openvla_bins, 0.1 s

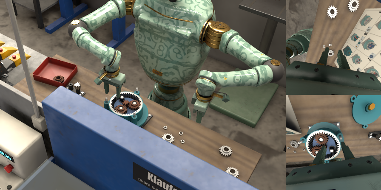R -137 -9 1718, -2 70 71, -89 -34 30, 48. L 241 94 1592, -2 70 71, -40 64 -65, 29. Base. Camera 1404, 3 -71 -71

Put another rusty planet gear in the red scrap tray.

135 134 126 126 131 131 112 128 128 128 128 128 128 67 128 128 128
